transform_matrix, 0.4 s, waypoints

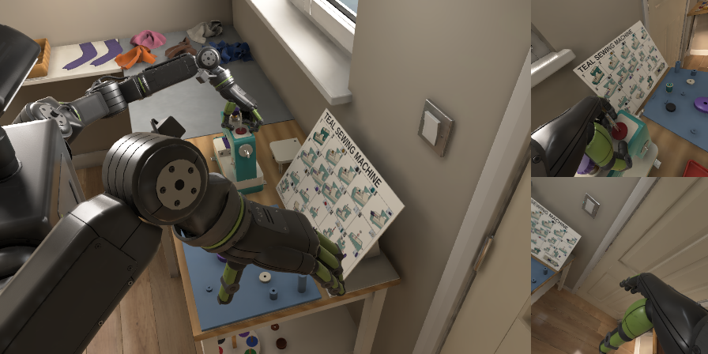R 360 -334 511, 0 0 -100, 100 0 0, 96, tips 15 -12 123, 21 106 124, 4 106 125, -13 107 122, -28 104 102. L 501 407 202, -14 -23 -96, -87 50 1, 26, tips 16 -18 107, 16 -77 108, 6 -43 69, -10 -41 59, -22 -40 54. Base. Camera 261 -632 930, 22 73 -64, 96 -30 -1
right matrix: 0.001 1.000 -0.001 0.360 1.000 -0.001 0.001 -0.334 0.001 -0.001 -1.000 0.511; gripper: 0.096; thumb: 0.015 -0.012 0.123; index: 0.021 0.106 0.124; middle: 0.004 0.106 0.125; ring: -0.013 0.107 0.122; little: -0.028 0.104 0.102
left matrix: -0.480 -0.866 -0.141 0.501 -0.834 0.501 -0.231 0.407 0.270 0.006 -0.963 0.202; gripper: 0.026; thumb: 0.016 -0.018 0.107; index: 0.016 -0.077 0.108; middle: 0.006 -0.043 0.069; ring: -0.010 -0.041 0.059; little: -0.022 -0.040 0.054
base: 0.000 0.000 0.000

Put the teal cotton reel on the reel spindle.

right matrix: 0.001 1.000 -0.001 0.360 1.000 -0.001 0.002 -0.334 0.002 -0.001 -1.000 0.511
left matrix: -0.481 -0.866 -0.138 0.496 -0.832 0.501 -0.240 0.410 0.277 -0.001 -0.961 0.265; thumb: 0.016 -0.019 0.106; index: 0.016 -0.076 0.108; middle: 0.006 -0.044 0.074; ring: -0.010 -0.041 0.065; little: -0.021 -0.039 0.059
